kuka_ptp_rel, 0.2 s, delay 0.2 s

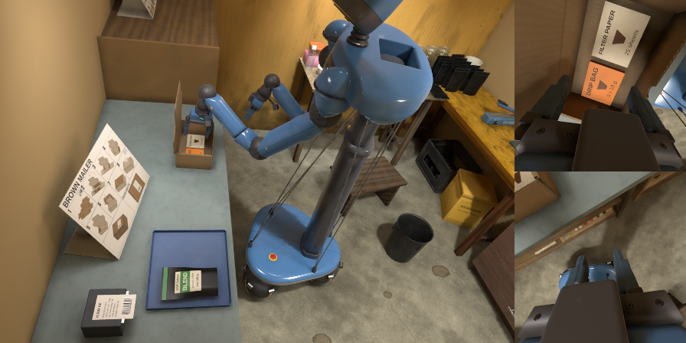R joints -5 -9 143 -1 -112 4, 396 -193 925, 38 1 -93, 0 -100 -1, 40. L joints -21 30 91 -6 -113 -50, 589 43 918, 16 3 -99, -92 -36 -17, 91. Torso joints 637. Base. Camera 211 1308 1983, 4 -72 -69, -97 -20 16

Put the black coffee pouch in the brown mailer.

R: PTP_REL {A1 -0.11, A2 0.03, A3 -0.01, A4 -0.07, A5 -0.03, A6 0.07}
L: PTP_REL {A1 3.67, A2 -4.77, A3 6.59, A4 -5.47, A5 0.24, A6 -1.05}
L: GRIP(84.8)
